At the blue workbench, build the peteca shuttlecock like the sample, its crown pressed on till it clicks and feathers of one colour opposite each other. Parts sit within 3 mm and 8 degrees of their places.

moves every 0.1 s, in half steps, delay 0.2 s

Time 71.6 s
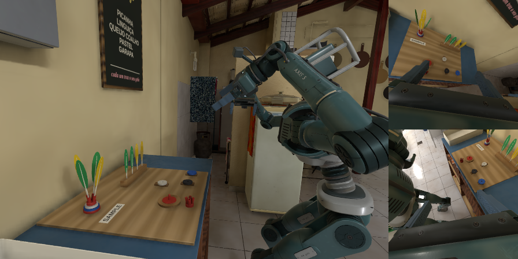C510 R566524517472564429407499537110e628540582 L519506416432558545529464589110e578522337

hold
R500494500 L500496500
R500482500e500482500 L500482500e500482500
R500464500e500464500 L500464500e500464500
R500450500e500452500 L500450500e496452501
R500444500e497448500 L500444500e489452502
R500448500e497450500 L500446500e491452502
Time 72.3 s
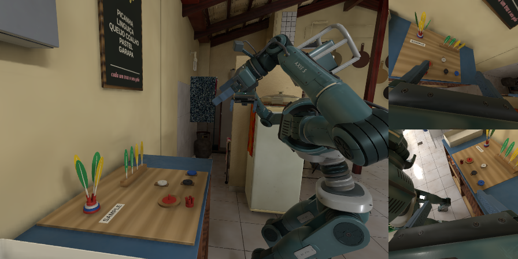C510 R566519517471564429407499537110e628537582 L519501416432558545529464589110e577518338

R500456500e500456500 L500456500e500456500
R500462500e503460500 L500462500e504458499
R500468500e506464500 L500468500e516458496
R500482500e506478500 L500482500e514472498
hold
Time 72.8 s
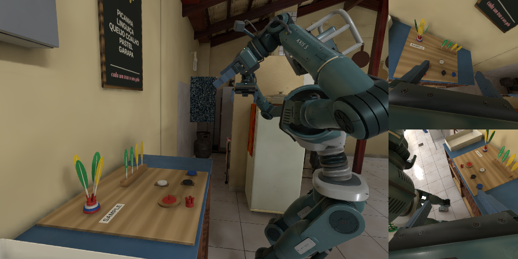C510 R566506517471564429407499537110e628524582 L519488416432558545529464589110e576506338

hold
hold
hold
hold
R500500500 B500502502
B501505505
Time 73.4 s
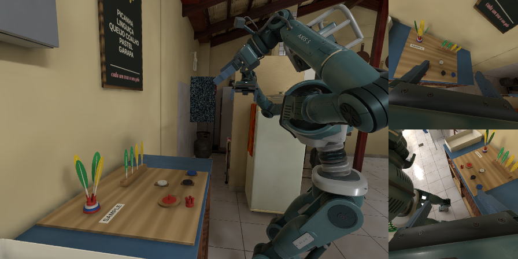C510 R566505517471564429407499537110e628521582 L519487416432558545529464589110e578503337

B502510509
B503515513
B504520517
B505524521
B505528524
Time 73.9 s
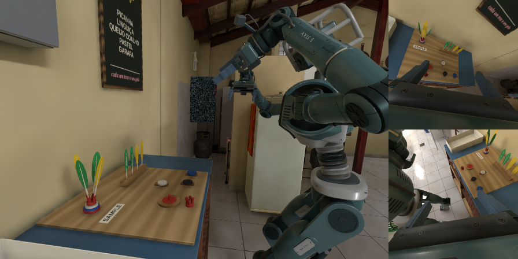C510 R562505513473564428406499535110e623521579 L517487410431558543526464590110e578503333

B505531527
B506534529
B507536531
B507538533
B507539534
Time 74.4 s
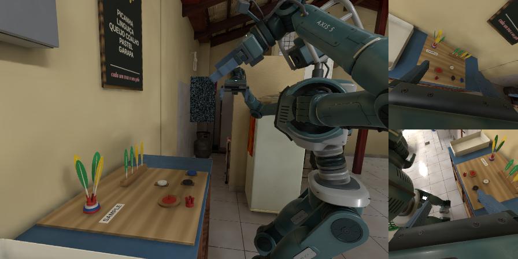C510 R547505495480564426403499526110e602521566 L512487388427558537518464592110e580503317

B507540534
B507540534
B506539534
B506537533
B506535531
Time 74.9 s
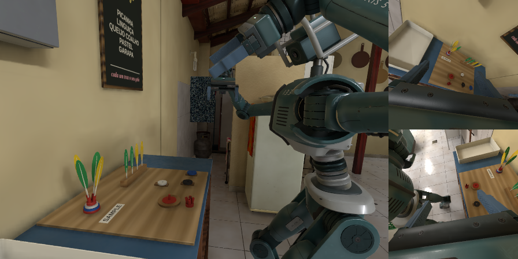C510 R528505465490564424401500513110e570521541 L507487355423558527506464593110e585503292

B506533529
B505531527
B505527523
B504523520
B504518516
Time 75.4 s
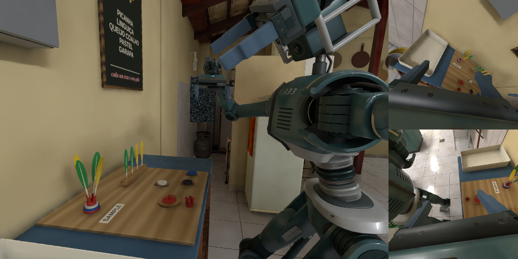C510 R517505442497564424400500503110e554521524 L507487330421558519497464593110e590503277

B503514513
B502509508
B501505504
hold
hold
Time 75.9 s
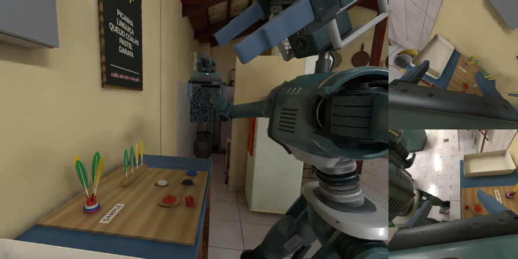C510 R512505428502564424400499497110e544521512 L508487316420558515492464593110e593503268

hold
hold
hold
hold
R502498496497498500500
R501496489491496502500
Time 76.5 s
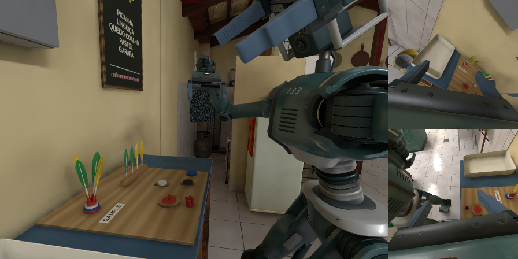C510 R512505428502564423400499498110e544521513 L508487316420558515492464593110e593503268

R502492482486496502500e503512500
R504490478480494502500e504516499
R503484473473492503500e506518500
R501480469469492504500e506522500
R500474467464494505500e507528499
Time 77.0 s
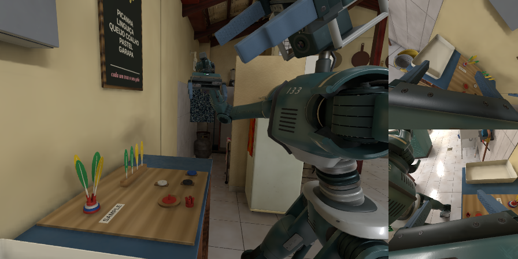C510 R512503424504555417400497494110e544524512 L508487316420558515491464593110e593503268

R500468467459496505500e509536495
R497462470453498505500e513538496
R493458477449500506500e516542496
R485454484446506506500e519544497
R478452491445512505500e521544497
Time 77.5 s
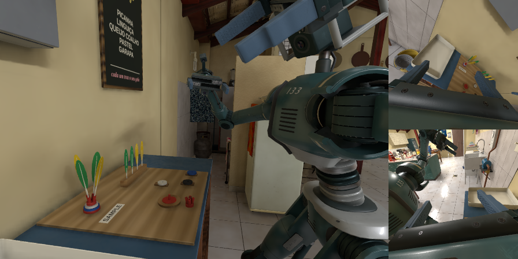C510 R512495416505522403401490493110e546531511 L508487316420558515492464593110e593503268

R467450503442518502500e523544495
R458454517442524499500e526546495
R446462530442530496500e529550493
R436474542445538493500e533550492
R427488556451546488500e536548492
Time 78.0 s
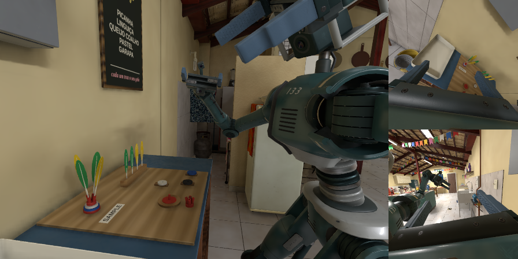C510 R502483418487468406402489518110e553545510 L508487316420558515492464593110e593503268

R419508569454552482500e539548492
R414530578459556475500e542546489
R414556587466560469500
R420578590475560463500
R429602592482560457500e547538489
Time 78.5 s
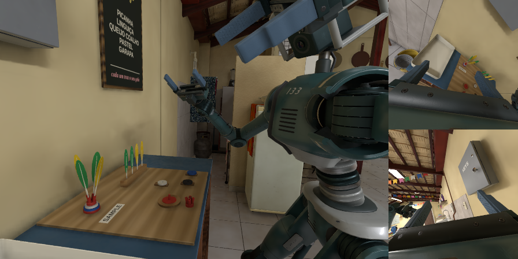C510 R482487436441444441422520560110e563557508 L508487316420558515492464593110e593503268

R441624592489558450500e549536491
R457646586498554445500e550534489
R475660580503550441500e550530489
R497664573506544438500e550526489
R515658567510540440500e546520491
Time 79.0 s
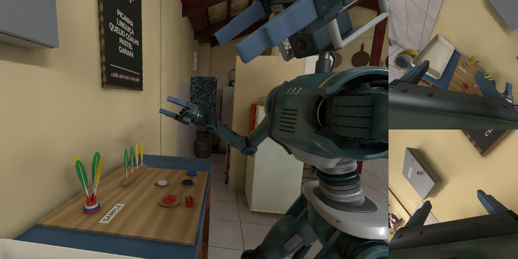C510 R469521458404478484475547585110e576566505 L508487316420558515492464593110e593503268

R530646559514534441500e540514493
R541634554515530443500e534510493
R550620549514528447500e529508496
R559606544514524450500e526506495
R562596538512520451500e524506497
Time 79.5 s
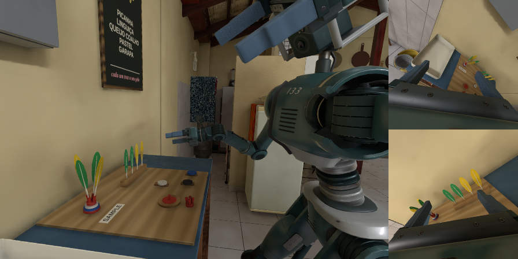C510 R477557474405528515525537590110e587570503 L508487316420558515492464593110e593503268

R564582534512516454500e521504497
R561570528512514459500e520504498
R560560524510512464500e517504498
R554550518509510468500e514502498
R546540515505508473500e514502498
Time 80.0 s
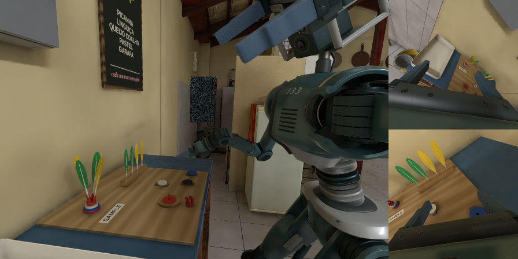C510 R494578482425559532547513587110e593571503 L508487316420558515492464593110e593503268

R538530512505504479500e511502498
R529522508505504485500
R518512505502502490500
hold
hold
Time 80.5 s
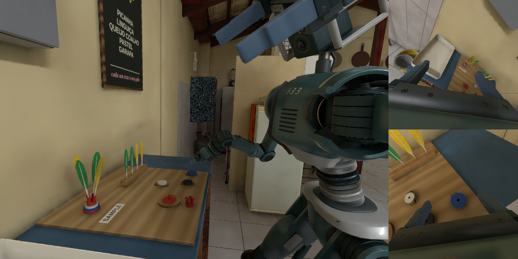C510 R503585484438569537552501585110e596571503 L508487316420558515492464593110e593503268

R500502500501500499495
R500512503
R500524508500500500495
R499534514
R498540515500500500495
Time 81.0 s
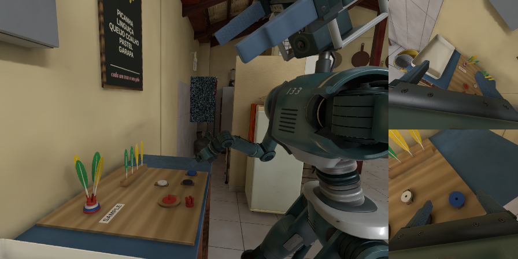C510 R503587485439570538552500585101e596571503 L508487316420558515492464593110e593503268

R495534513
R494526508500500500495
R493518507
R491514505500500500495
R493508504
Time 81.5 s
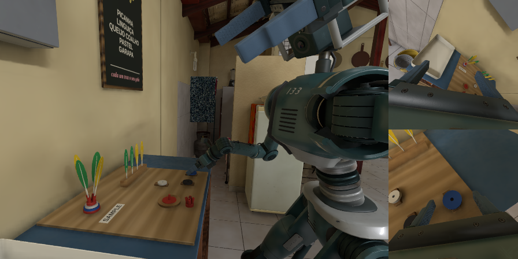C510 R502595488439570537552500585090e600570504 L508487316420558515492464593110e593503268

R497502503500500500495
R500500500
R500500500500500500495
hold
R500500500500500500495
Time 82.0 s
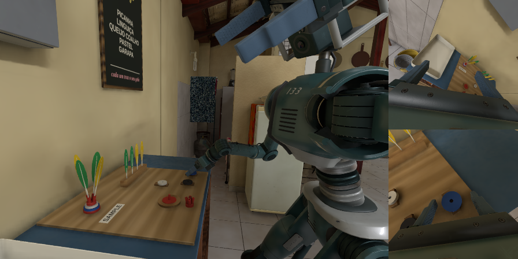C510 R501596489439570537552500585076e599570504 L508487316420558515492464593110e593503268

hold
R500500500500500500495
hold
R500500500500500500495
hold
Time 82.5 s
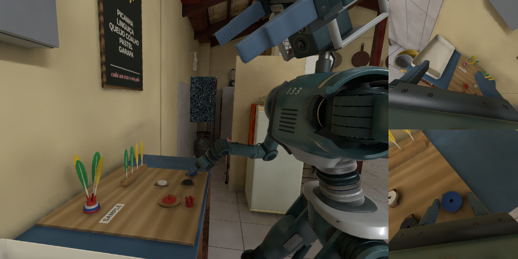C510 R501597489439570537552500585065e599571504 L508487316420558515492464593110e593503268

R500500500500500500495
hold
R500500500500500500495
hold
R500500500500500500495
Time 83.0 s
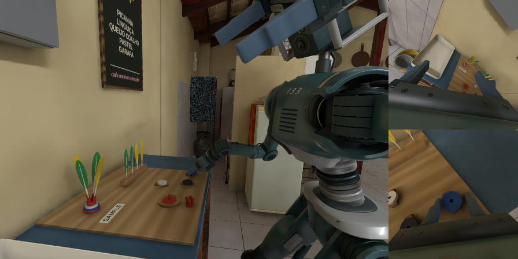C510 R501597489439570537552500585051e599571504 L508487316420558515492464593110e593503268

hold
R500500500500500500495
hold
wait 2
R501482499500500500495
R502466496
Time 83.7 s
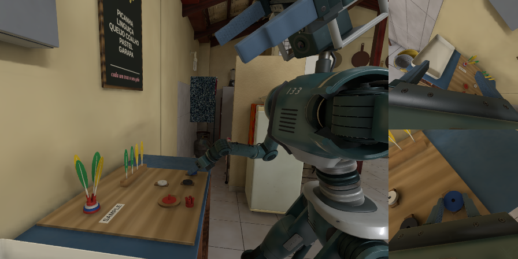C510 R501597489439570537552500585044e599571504 L508487316420558515492464593110e593503268

R498462486
R493472469e477514481
R490484442500494500500e472524466
R487492417500486500500e466526460
R482498397501478501500e464524460
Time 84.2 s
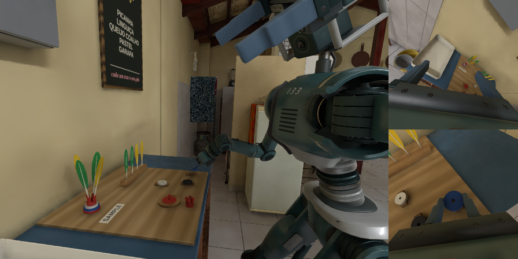C510 R501590484439570537552500586044e594573501 L508487316420558515491464593110e593503268

R478498387501470501500e461520460
R480498383500466500500e462516461
R480498383497464500500e462514461
R480498380499462501500e461512460
R481500382500462500500e459508461
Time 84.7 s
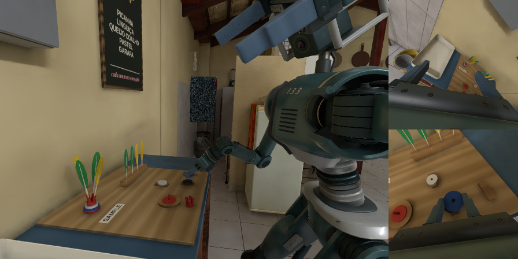C510 R496589460432569525533499594044e586577492 L508487316420558515491464593110e593503268

R482498386500464500500e459504461
R485498397500468500500e462502464
R488498422500476500500e472502472
R492498447500484500500e480502481
R495500474500490500500
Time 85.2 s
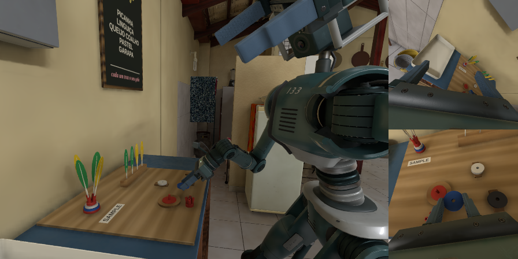C510 R491588428428569500500500600044e574579480 L508487316420558515491464593110e593503268

hold
hold
R501500501
hold
hold
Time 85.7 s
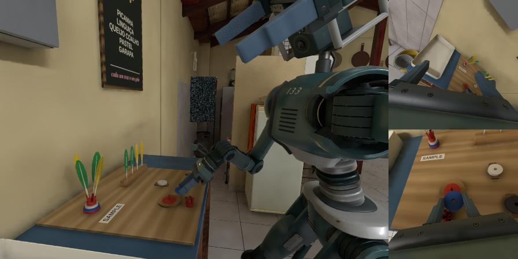C510 R490588423428569496494500600044e573579479 L508487316420558515492464593110e593503268

hold
R482502498
R465502494
R451502491
R451504491
R465508494
